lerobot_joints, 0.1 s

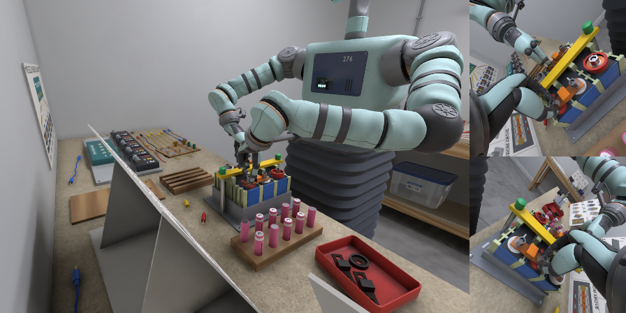R joints 51 42 -54 102 101 -73 -8, 423 -56 122, 0 -1 -100, 8 100 -1, 6, tips 12 27 104, 13 55 105, 5 37 55. L joints 56 33 -49 81 112 -84 -24, 478 49 123, 0 2 -100, 8 100 2, 8, tips 11 -24 105, 14 -53 105, 5 -37 55. Torso joints 353. Base. Camera 831 476 378, -55 -76 -34, -81 58 2
{"right_j1.pos": 51.4, "right_j2.pos": 42.5, "right_j3.pos": -53.9, "right_j4.pos": 101.6, "right_j5.pos": 101.1, "right_j6.pos": -72.9, "right_j7.pos": -8.0, "right_grip.pos": 8, "right_thumb_x.pos": 12.1, "right_thumb_y.pos": 27.4, "right_thumb_z.pos": 104.1, "right_index_x.pos": 13.1, "right_index_y.pos": 55.5, "right_index_z.pos": 104.8, "right_middle_x.pos": 5.5, "right_middle_y.pos": 36.9, "right_middle_z.pos": 54.9, "left_j1.pos": 55.7, "left_j2.pos": 33.0, "left_j3.pos": -49.0, "left_j4.pos": 81.4, "left_j5.pos": 111.6, "left_j6.pos": -84.2, "left_j7.pos": -24.5, "left_grip.pos": 10, "left_thumb_x.pos": 11.5, "left_thumb_y.pos": -24.4, "left_thumb_z.pos": 104.5, "left_index_x.pos": 14.4, "left_index_y.pos": -53.5, "left_index_z.pos": 105.2, "left_middle_x.pos": 5.3, "left_middle_y.pos": -37.1, "left_middle_z.pos": 55.5, "t1.pos": 353.3, "forward.pos": 0.0, "left.pos": 0.0, "turn_left.pos": 0.0}

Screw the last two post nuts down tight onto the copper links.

{"right_j1.pos": 57.1, "right_j2.pos": 37.4, "right_j3.pos": -55.4, "right_j4.pos": 88.3, "right_j5.pos": 123.8, "right_j6.pos": -88.4, "right_j7.pos": -36.2, "right_grip.pos": 10, "right_thumb_x.pos": 12.1, "right_thumb_y.pos": 24.4, "right_thumb_z.pos": 104.1, "right_index_x.pos": 13.1, "right_index_y.pos": 55.6, "right_index_z.pos": 104.8, "right_middle_x.pos": 5.5, "right_middle_y.pos": 36.9, "right_middle_z.pos": 56.9, "left_j1.pos": 51.5, "left_j2.pos": 37.5, "left_j3.pos": -50.2, "left_j4.pos": 95.1, "left_j5.pos": 88.4, "left_j6.pos": -72.0, "left_j7.pos": 8.9, "left_grip.pos": 12, "left_thumb_x.pos": 11.7, "left_thumb_y.pos": -23.6, "left_thumb_z.pos": 104.5, "left_index_x.pos": 13.4, "left_index_y.pos": -54.5, "left_index_z.pos": 105.2, "left_middle_x.pos": 5.3, "left_middle_y.pos": -37.1, "left_middle_z.pos": 59.5, "t1.pos": 352.6, "forward.pos": -0.1, "left.pos": 0.0, "turn_left.pos": 0.0}
